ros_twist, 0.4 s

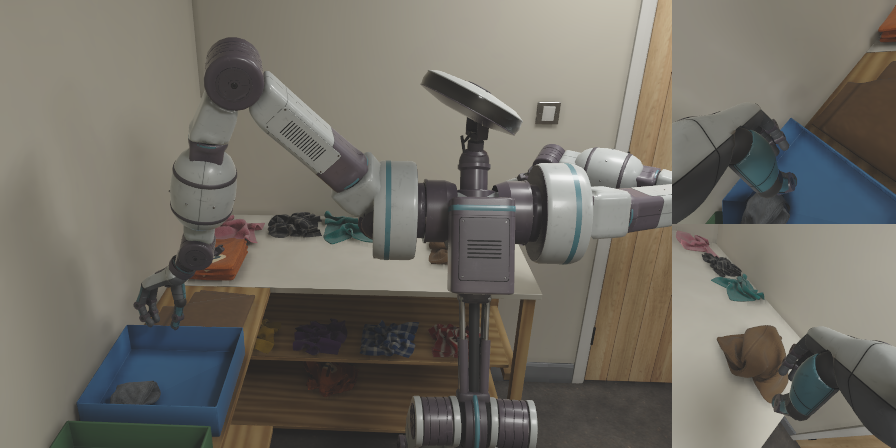R 630 -222 1005, 1 0 -100, 90 44 1, 35, tips 22 30 153, 30 85 155, 6 86 155. L 26 763 952, -12 5 -99, -30 -95 -1, 41, tips 21 -26 153, 30 -88 155, 6 -88 154. Base. Camera -1295 239 1815, 91 6 -41, 6 -100 0

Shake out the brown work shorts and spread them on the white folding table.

right_twist: {linear: {x: 0.000, y: 0.000, z: 0.000}, angular: {x: 0.00, y: 0.00, z: 0.00}}
right_gripper: {position: 0.035}
right_thumb: {thumb_x: 0.000, thumb_y: 0.000, thumb_z: 0.000}
right_index: {index_x: 0.000, index_y: 0.000, index_z: 0.000}
right_middle: {middle_x: 0.000, middle_y: 0.000, middle_z: 0.000}
left_twist: {linear: {x: 0.168, y: -0.034, z: 0.021}, angular: {x: -0.07, y: -0.10, z: -0.15}}
left_gripper: {position: 0.041}
left_thumb: {thumb_x: 0.000, thumb_y: 0.000, thumb_z: 0.000}
left_index: {index_x: 0.000, index_y: 0.000, index_z: 0.000}
left_middle: {middle_x: 0.000, middle_y: 0.000, middle_z: 0.000}
cmd_vel: {linear: {x: 0.000, y: 0.000}, angular: {z: 0.000}}
